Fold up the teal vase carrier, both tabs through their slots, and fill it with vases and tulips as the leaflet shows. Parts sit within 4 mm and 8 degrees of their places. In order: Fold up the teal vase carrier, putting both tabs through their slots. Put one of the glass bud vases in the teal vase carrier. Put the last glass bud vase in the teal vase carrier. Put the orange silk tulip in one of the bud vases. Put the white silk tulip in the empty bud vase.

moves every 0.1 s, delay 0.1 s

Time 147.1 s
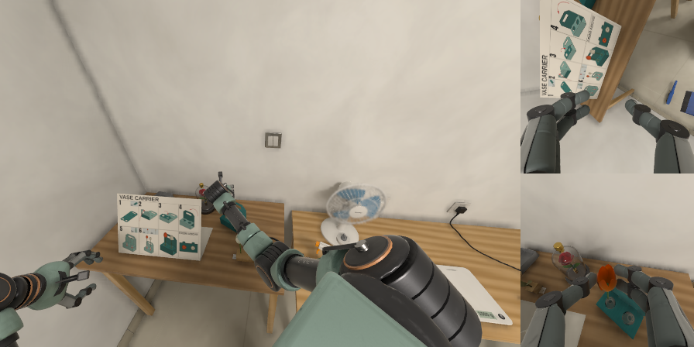C535 R452641416490560579599500512022t500478645i512517646m488518647e510619310 L380625308492581557519558421050t500534645i512467646m488467646e431623227 E457535

R501500499
hold
hold
hold
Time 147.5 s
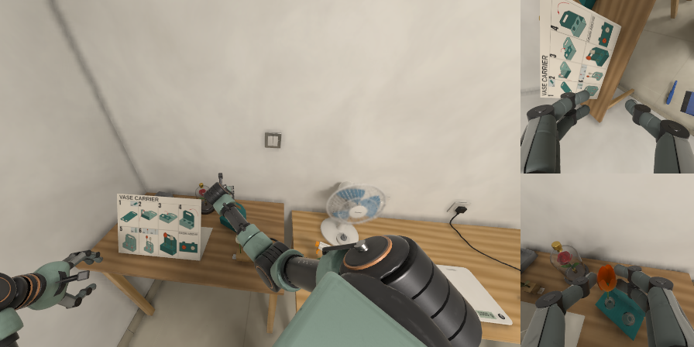C535 R452642416490560579599500512022t500478645i512517646m488518647e510619310 L380625308492581557519558421050t500534645i512467646m488467646e431623227 E457535

hold
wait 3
R501499499499500499500
R501500499498500497500
R501501499
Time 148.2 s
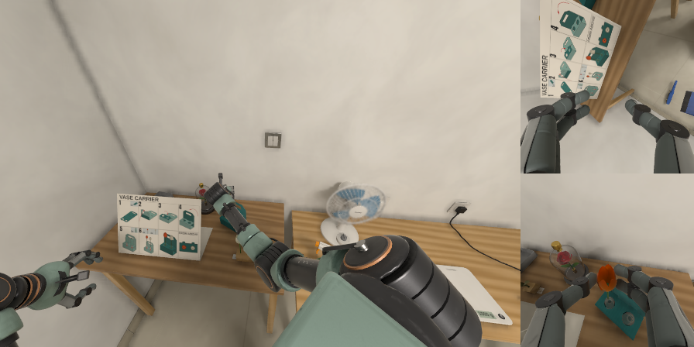C535 R452642416491561579599499512022t500478645i512517646m488518647e509619311 L380625308492581557519558421050t500534645i512467646m488467646e430623227 E457535

R500503499499500499500
R501506499i500500501
R501508499
R501513499
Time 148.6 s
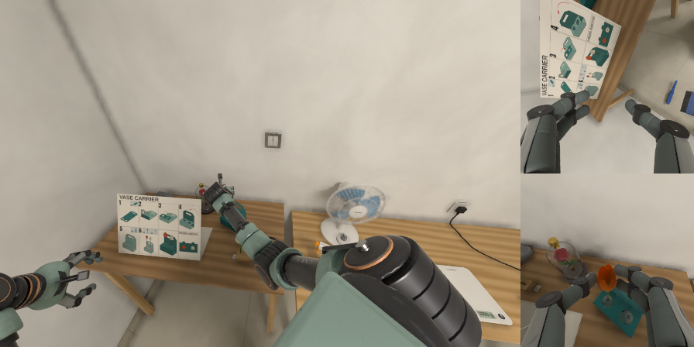C535 R452644416492562578599497512022t500478645i512517646m488518647e509618311 L380625308492581557519558421050t500534645i512467646m488467646e430623227 E457535

R501518499500500501500
R502523499
R503525500499500501500
R503523500499500502500
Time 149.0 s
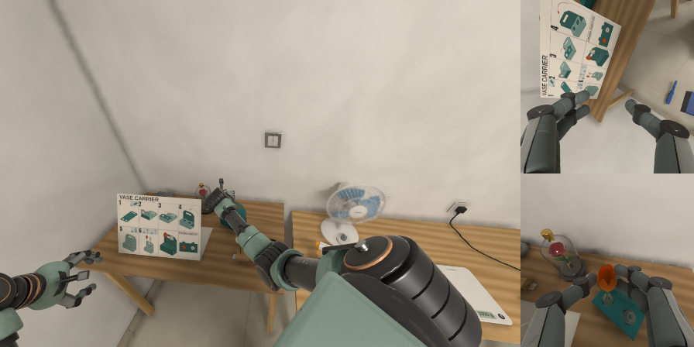C535 R452652416492562578599498512023t500478645i512518647m488518647e509619310 L380625308492581557519558421050t500534645i512467646m488467646e430623227 E457535

R502519501499500502500
R502514500499500501500
R502509500499500501500
R502506499
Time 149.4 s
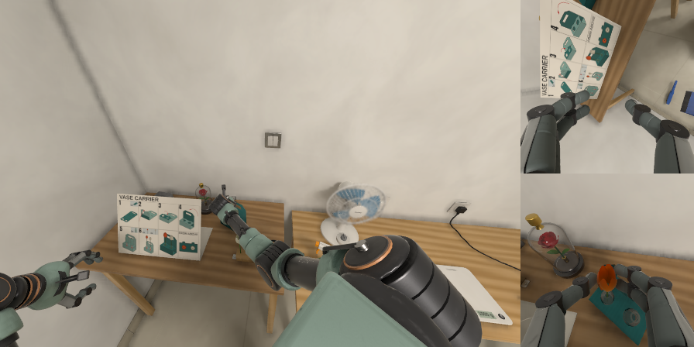C535 R453661417491563577599500512023t500478645i512518647m488518647e510619311 L380625308492581557519558421050t500534645i512467646m488467646e430623227 E457535

R501502499
hold
R500499499
hold
hold
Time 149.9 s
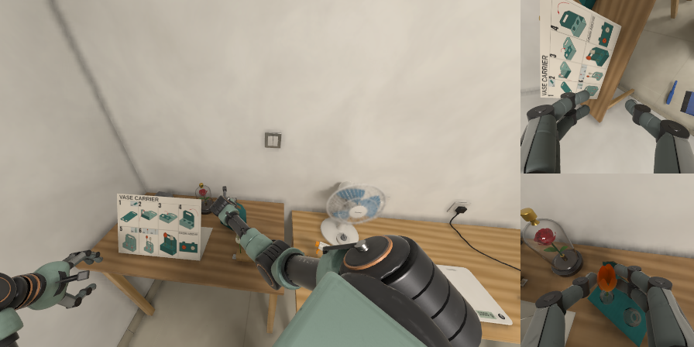C535 R453663417490564576599501512023t500478645i512518647m488518647e510619311 L380625308492581557519558421050t500534645i512467646m488467646e430623227 E457535

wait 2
Rt500501500m500499500
Rt500501500m500499500
Rt500498500i500502500m500502500
Rt500497500i500503500m500503500
Rt500495500i500505500m500504500
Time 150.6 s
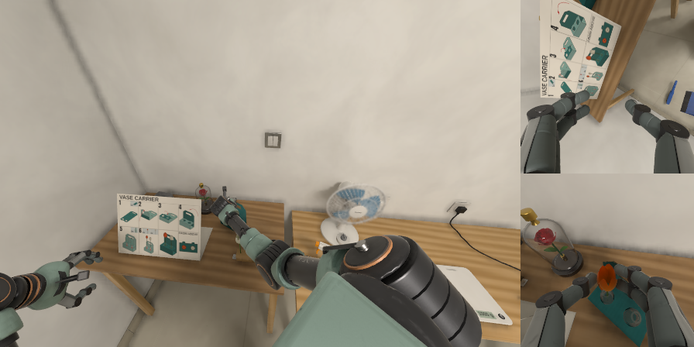C535 R453663417490564576599501512025t500477646i512518647m488519647e510619311 L380625308492581557519558421050t500534645i512467646m488467646e430623227 E457535

Rt500492500i500511500m500509500
Rt500493500i500511500m500510500
Rm500508500
hold
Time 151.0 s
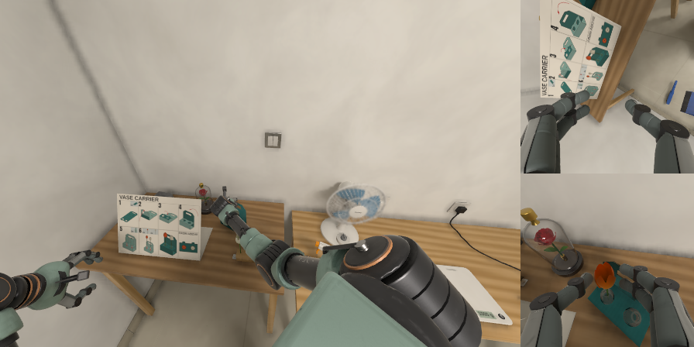C535 R453663417490564576599501512040t500470646i512527647m488526647e510619311 L380625308492581557519558421050t500534645i512467646m488467646e430623227 E457535

hold
hold
hold
R497499502498500498500
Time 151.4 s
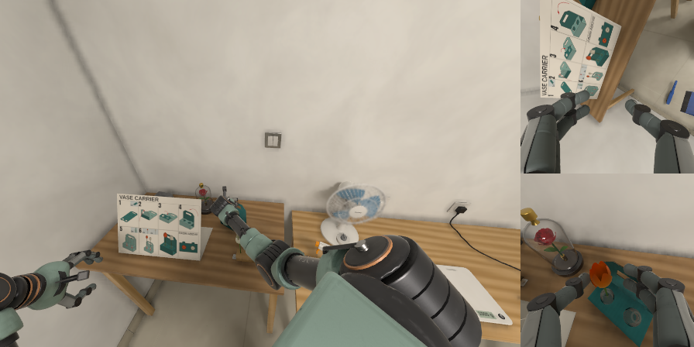C535 R453663417490564576599501512046t500468646i512531647m488531647e510619311 L380625308492581557519558421050t500534645i512467646m488467646e430623227 E457535

R493500505496500496500
R494499504497500497500
R497499501
hold
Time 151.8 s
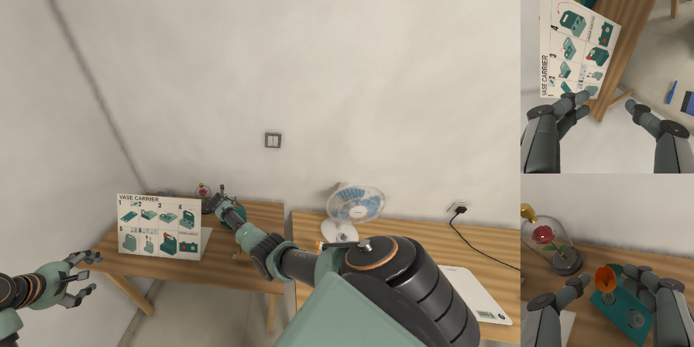C535 R451664419493567574599497512046t500468646i512531647m488531647e506614315 L380626308492582557519558421050t500534645i512467646m488467646e431623227 E457535

R501497499500500500500
hold
hold
Rt500504500i500495500m500495500
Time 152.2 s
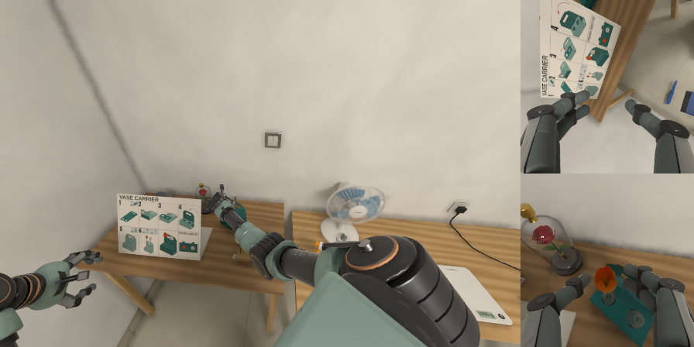C535 R451664419493567574599497512046t500468646i512531647m488531647e506614315 L380625308492581557519558421050t500534645i512467646m488467646e430623227 E457535

Rt500505500i500494500
Rt500505500i500494500m500494500
Rt500505500i500494500m500494500
Rt500505500i500494500m500494500
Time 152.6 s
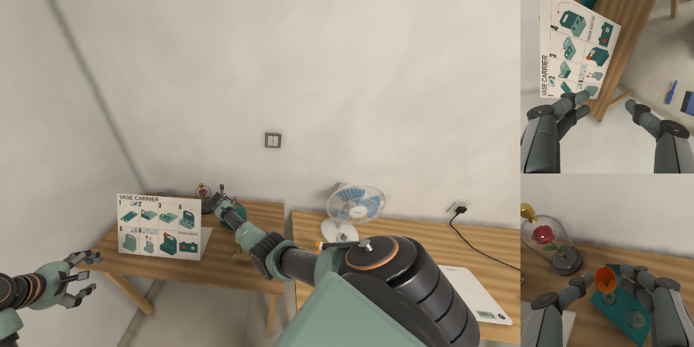C535 R451664419493567574599497512035t500473646i512525647m488525647e506614315 L380625308492581557519558421050t500534645i512467646m488467646e431623227 E457535

Rt500505500i500494500m500494500
Rt500505500i500494500m500494500
Rt500501500i500494500m500499500
Ri500493499
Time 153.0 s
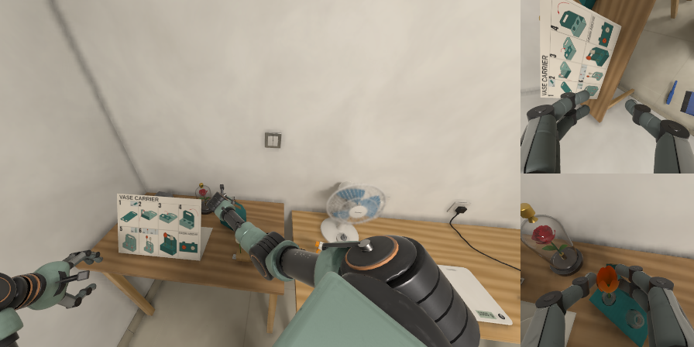C535 R451664419493567574599497512025t500477646i512518647m488521647e506614315 L380625308492581557519558421050t500534645i512467646m488467646e430623227 E457535

Rt500503499i500498499m500497499
Rt500507498i500497498m500494498
Ri500498499m500495499
Rm500496499
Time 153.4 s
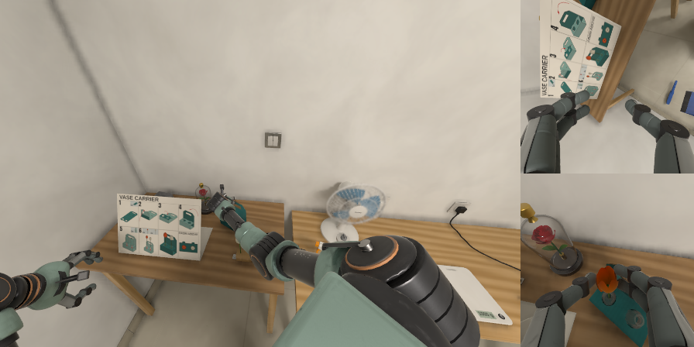C535 R451664419493567574599497512024t500477646i512517647m488519647e506614315 L380625308492581557519558421050t500534645i512467646m488467646e430623227 E457535

Ri500497499
Rt500505499
hold
hold
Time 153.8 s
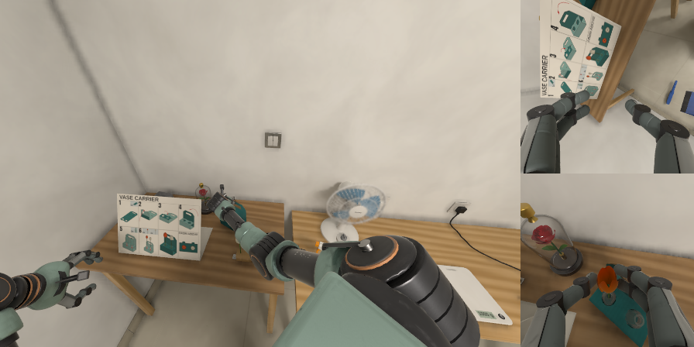C535 R451664419493567574599497512023t500479646i512517647m488519647e506614315 L380625308492581557519558421050t500534645i512467646m488467646e430623227 E457535

R501497498t500503499
R502496497501500501500
R504496496504500503500i500498499m500497499
R506497495505500505500t500502499
R506498494505500505500
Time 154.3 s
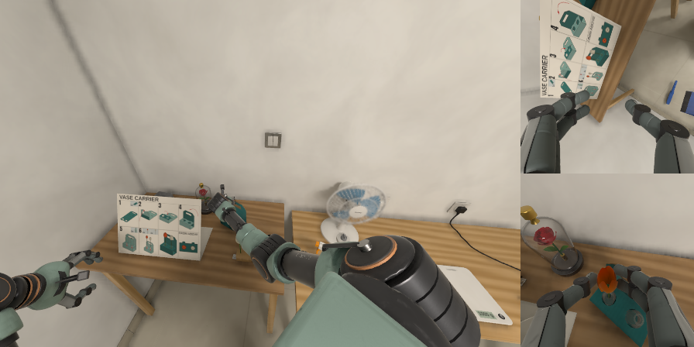C535 R452663418491565576599500512022t500479646i512517646m488519647e509618312 L380625308492582557519558421050t500534645i512467646m488467646e431623227 E457535

R505498495504501503500i500499500
hold
R500499499500500501500m500498500
R500499499
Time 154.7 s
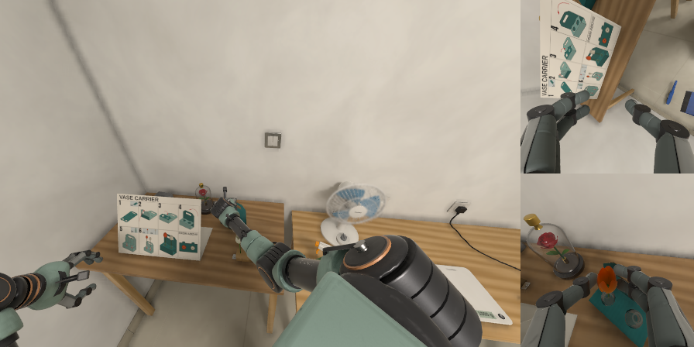C535 R453663417489561579599503511022t500478645i512517647m488519647e511620310 L380625308492581557519558421050t500534645i512467646m488467646e430623227 E457535

hold
hold
R502500499
R502501499
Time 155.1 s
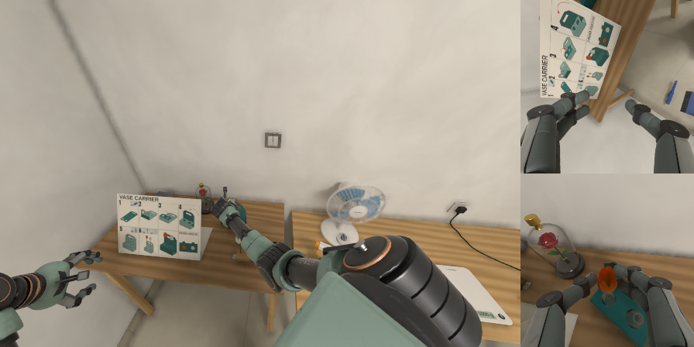C535 R453663417489561578599504511022t500479645i512517647m488519647e511620310 L380625308492581557519558421050t500534645i512467646m488467646e430623227 E457535

R501501499
hold
R500499499500500501500
hold
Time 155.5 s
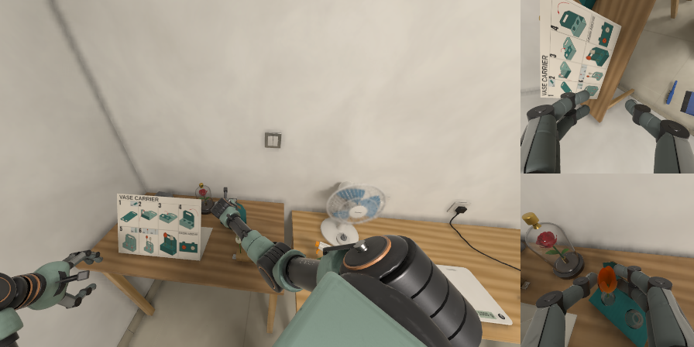C535 R453664417489561578599504511022t500479645i512517647m488519647e511620310 L380625308492581557519558421050t500534645i512467646m488467646e430623227 E457535

hold
R501498499t500501500i500499500m500499499
Rm500499500
Rt500499500i500501500m500501500
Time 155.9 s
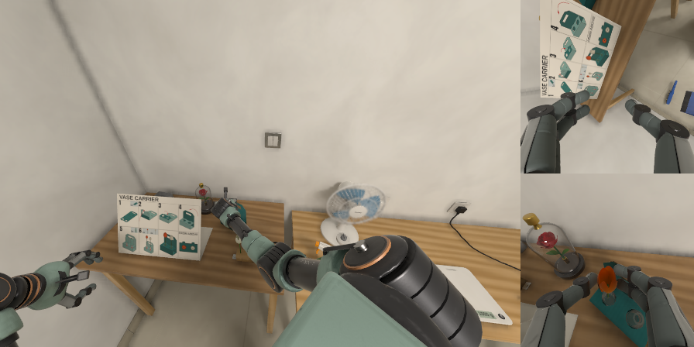C535 R453664417488561578599505511022t500478645i512517647m488519647e511620310 L380625308492581557519558421050t500534645i512467646m488467646e430623227 E457535

Rt500498500i500503500m500502500
Rt500496500i500504500m500504500
Rt500495500i500505500m500505500
Rt500491500i500512500m500511500
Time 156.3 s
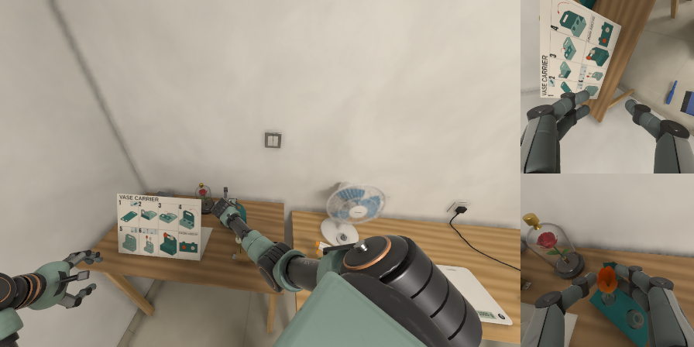C535 R453664417488561578599505511027t500476646i512519647m488521647e511620310 L380625308492581557519558421050t500534645i512467646m488467646e430623227 E457535

Rt500494500
Rt500496500
Rm500502500
hold
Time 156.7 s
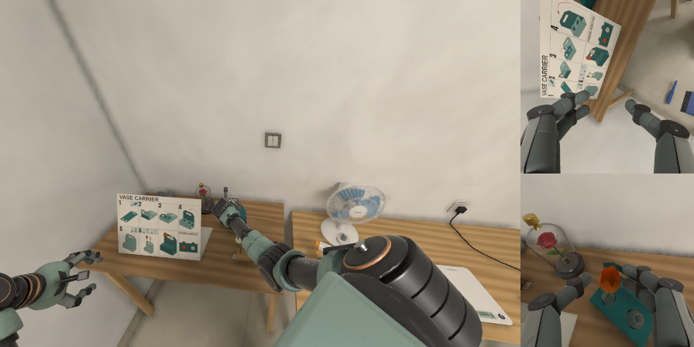C535 R453664417488561578599505511045t500469646i512530647m488531647e511620310 L380625308492581557519558421050t500534645i512467646m488467646e430623227 E457535

hold
R503490487
R505481475500499500500
R508475465500496499500
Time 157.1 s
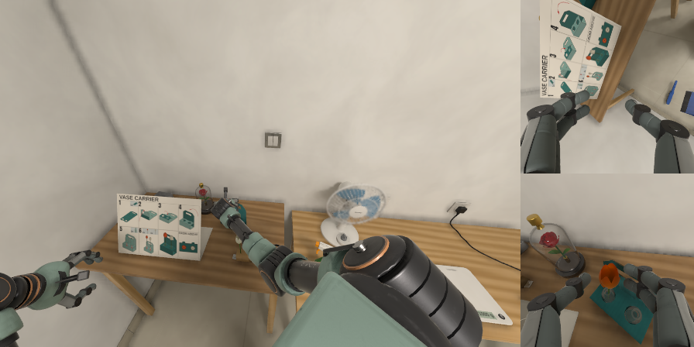C535 R454661414488561578599505512046t500468646i512531647m488531647e512621308 L380626308492582557519558421050t500534645i512467646m488467646e431623227 E457535

R511474459500492497500
R516480456500489496500
R521486455499487496500
R523492456499488497500
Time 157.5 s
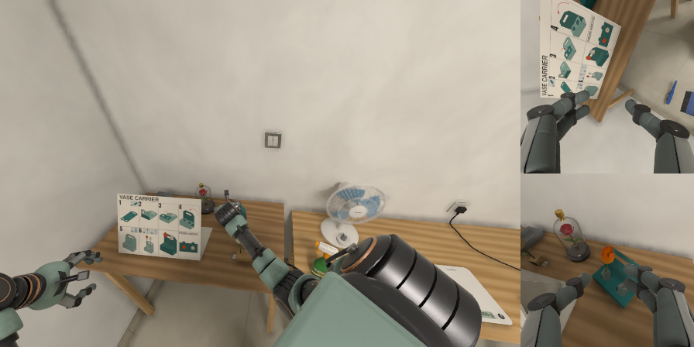C535 R459652396481562576597500525046t500468646i512531647m488531647e522630296 L380625308492581557519558421050t500534645i512467646m488467646e430623228 E457535

R524496455500490498500
R525498454500491498500
R524499455500493499500
R523500456500494500500
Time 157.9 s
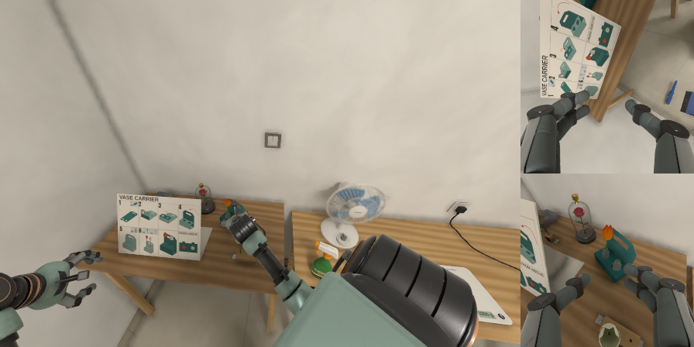C535 R471650374471563572592497540046t500468646i512531647m488531647e542635278 L380625308492581557519558421050t500534645i512467646m488467646e430623228 E457535

R523501456501495501500
R521502461501496502500
R517503467501497502500
R514507471501496502500
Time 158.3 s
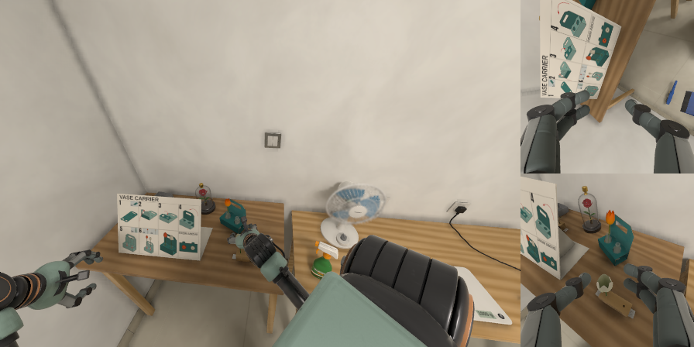C535 R479651357465562570589499546046t500468646i512531647m488531647e555634262 L380625308492581557519558421050t500534645i512467646m488467646e430623228 E457535

R511510477501495502500
R504511490501496501500
R498511503501498501500
R496508507500499500500
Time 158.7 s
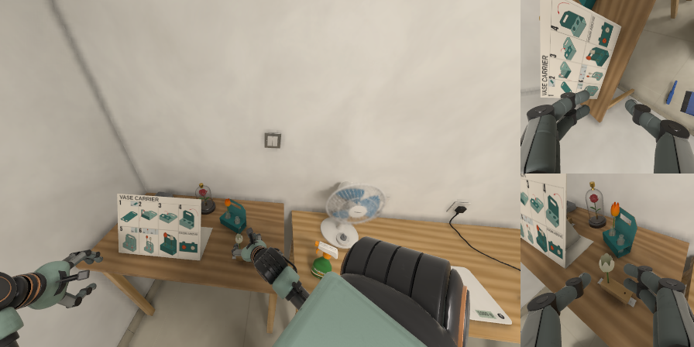C535 R481656353460560569586500550046t500468646i512531647m488531647e561631257 L379625308492581557519558421050t500534645i512467646m488467646e430623228 E457535

R497503504500499500500
R499500501
hold
hold
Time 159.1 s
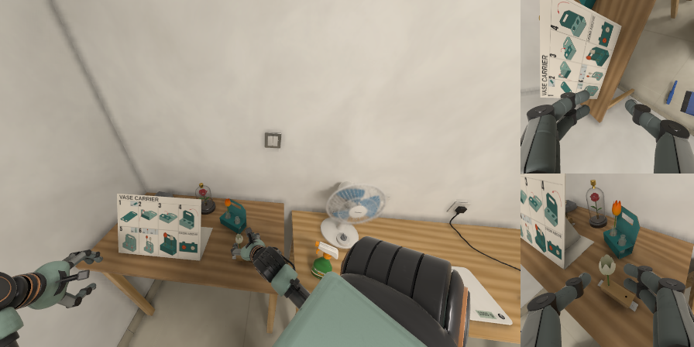C535 R480657354459560569586500551046t500468646i512531647m488531647e561631258 L380625308492581557519558421050t500534645i512467646m488467646e430623228 E457535

hold
hold
hold
R500500499
R500500499
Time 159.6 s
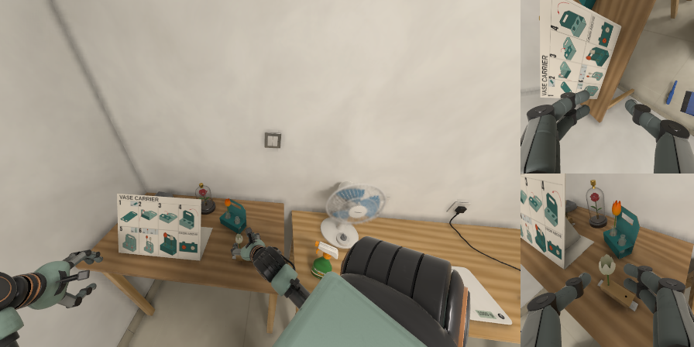C535 R480657354459560569586500551046t500468646i512531647m488531647e561631258 L380626308492581557519558421050t500534645i512467646m488467646e430623228 E457535

hold
hold
R496505506
R492511513
R490512516
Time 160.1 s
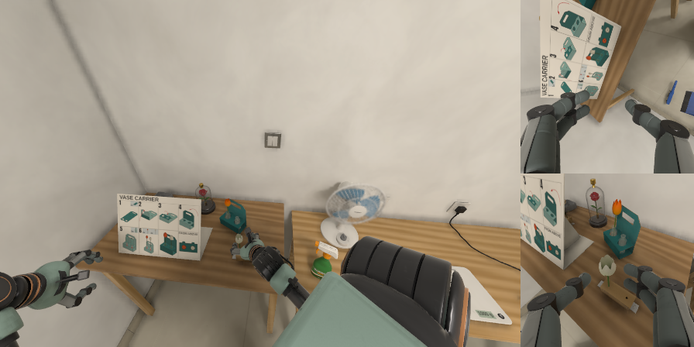C535 R478660357459560569586500551046t500468646i512531647m488531647e559633261 L380625308492581557519558421050t500534645i512467646m488467646e430623228 E457535

R492511514
R494509510
R496506507
R498503504
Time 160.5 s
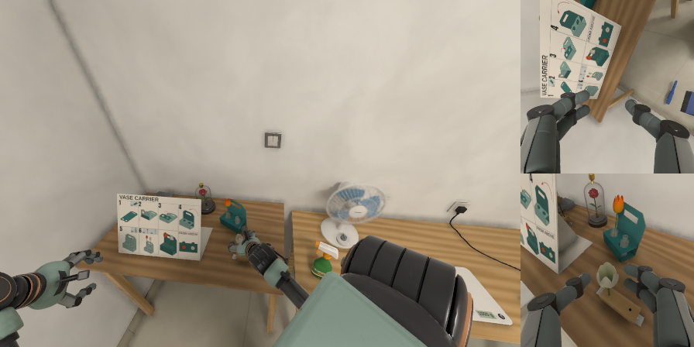C535 R475664362459560569586500551046t500468646i512531647m488531647e556634265 L380625308492581557519558421050t500534645i512467646m488467646e430623228 E457535

R499501501
hold
R500499499
hold
hold
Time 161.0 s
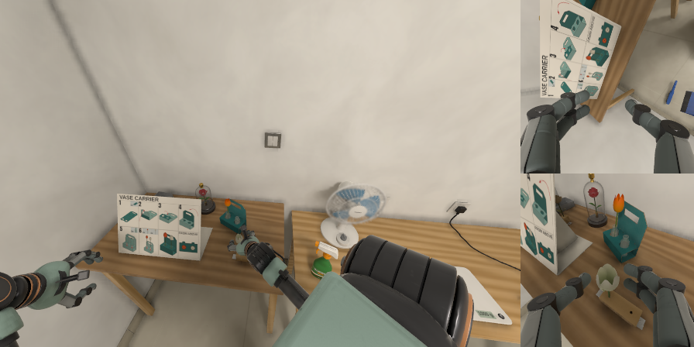C535 R475665363459560569586500551046t500468646i512531647m488531647e555634266 L380625308492581557519558421050t500534645i512467646m488467646e430623228 E457535

Rt500505500i500494500m500494500
hold
Rt500505500i500494500m500494500
Rt500505500i500494500m500494500
Rt500505500i500494500m500494500
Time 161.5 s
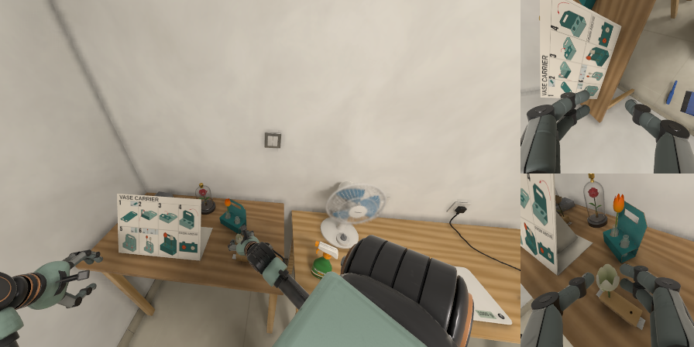C535 R475665363459560569586500551033t500474646i512524647m488524647e555634266 L380625308492581557519558421050t500534645i512467646m488467646e430623228 E457535

Rt500505500i500494500m500494500
Rt500505500i500494500m500494500
Rt500501500i500494500m500499500
Ri500494500m500499499
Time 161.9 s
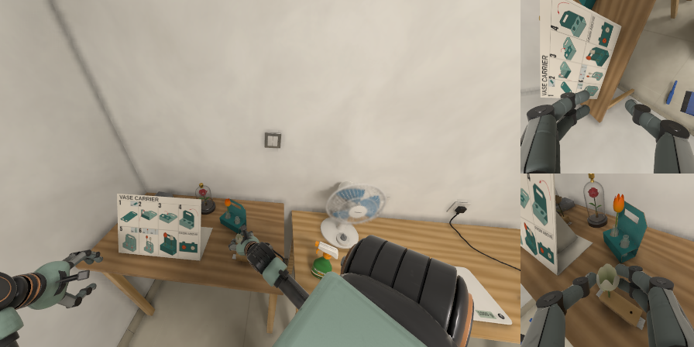C535 R475665363459560569586500551025t500478646i512518647m488521648e555634266 L380625308492581557519558421050t500534645i512467646m488467646e430623228 E457535

Rt500503499i500499499m500496498
Rt500507498i500498498m500493498
Rm500494499
Ri500497499m500495499
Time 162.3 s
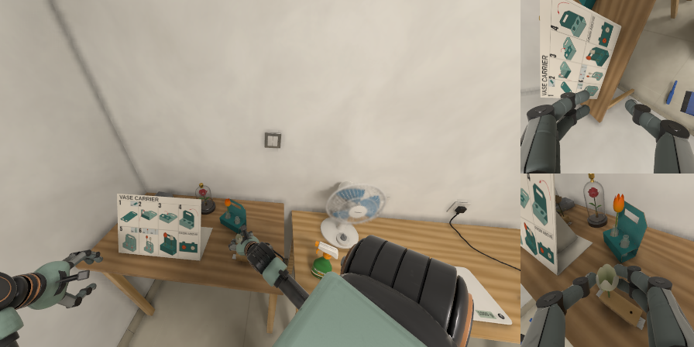C535 R475665363459560569586500551023t500478646i512517646m488520647e555634266 L380625308492581557519558421050t500534645i512467646m488467646e430623228 E457535

hold
hold
R500481499t500504499
R500462500i500498500m500496499
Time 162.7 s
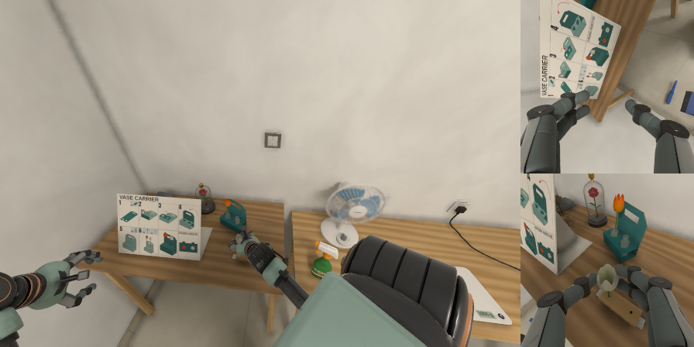C535 R475662362459560569586500551022t500479646i512517646m488519647e555634266 L380625308492581557519558421050t500534645i512467646m488467646e430623228 E457535

R500454504500503500500t500503499
R498455511500507500500m500497499
R495467528500511501500
R492480544501513501500
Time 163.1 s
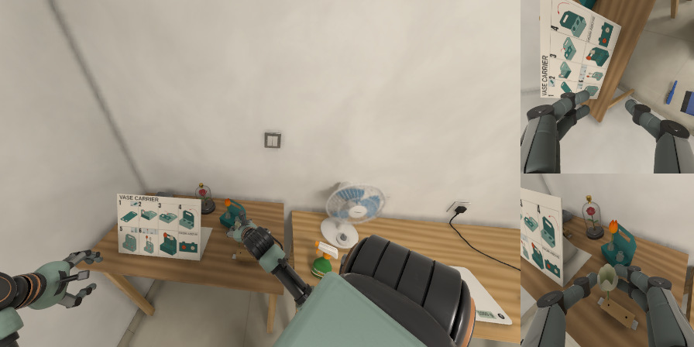C535 R474644369465560572590501543022t500479645i512517647m488519647e549635275 L380625308492581557519558421050t500534645i512467646m488467646e430623228 E457535

R490489552501513500500t500502499i500499499
R490491552500512500500
R490489549500510500500
R490489545500509500500m500498500
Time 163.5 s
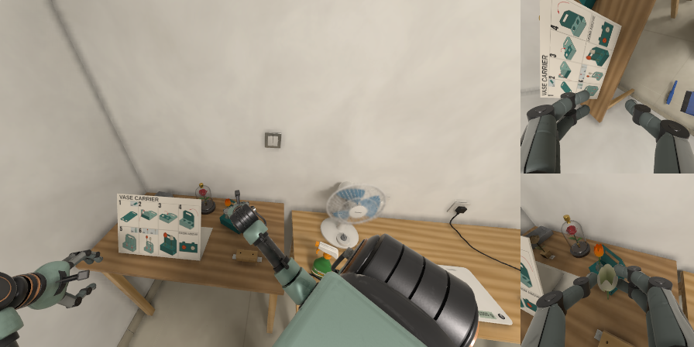C535 R470641389477560577596501528022t500479645i512517646m488519647e539634289 L380626308492582557519558421050t500534645i512467646m488467646e430623227 E457535

R491490539500509500500t500502500
R492493532500509500500
R494503519500507500500
R497511507500504500500
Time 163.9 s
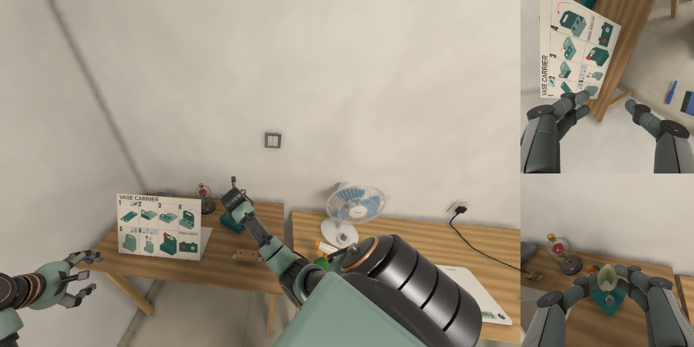C535 R467638406488560579599501515022t500479646i512517646m488519647e526628303 L380625308492582557519558421050t500534645i512467646m488467646e430623227 E457535

R499510500500502500500
R500505499
R501501499
hold
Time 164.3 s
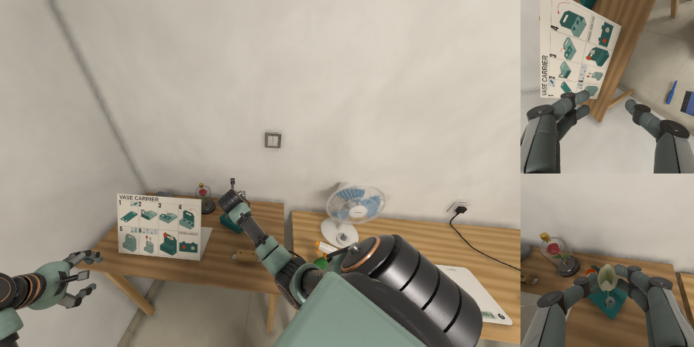C535 R466642407490560579599501512022t500479646i512517646m488519647e524627303 L380625308492581557519558421050t500534645i512467646m488467646e430623227 E457535

hold
hold
R500499499498500498500
R501500499497500497500
R501500499497500498500
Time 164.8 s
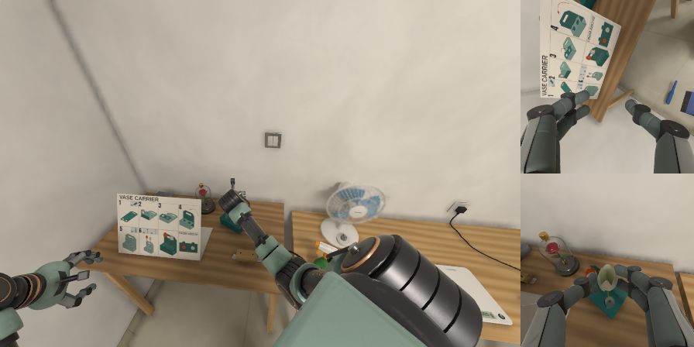C535 R466642407491561578599499512022t500479646i512517646m488519647e523627304 L380625308492581557519558421050t500534645i512467646m488467646e430623227 E457535

R500499500498500499500
hold
hold
hold
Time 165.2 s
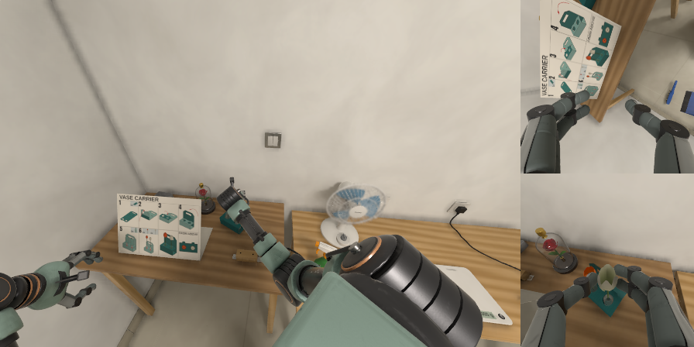C535 R466643407492564576599498512022t500479646i512517646m488519647e522626305 L380625308492581557519558421050t500534645i512467646m488467646e430623227 E457535

hold
R501499498
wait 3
R501503498
R501509498
R500515499
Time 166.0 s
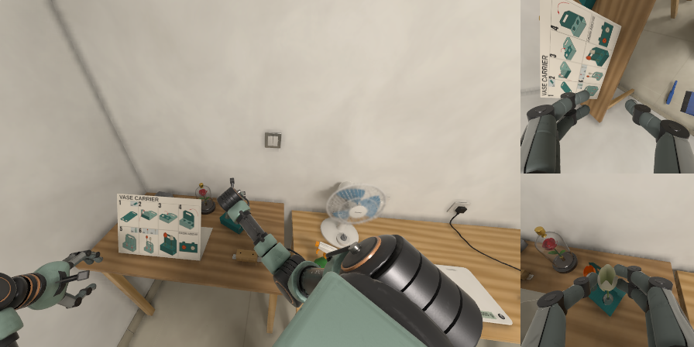C535 R466644406492564576599498512022t500479646i512517646m488519647e523627304 L380625308492581557519558421050t500534645i512467646m488467646e430623227 E457535

R500519500
R500524500499500499500
R500526501
R500524501498500500500
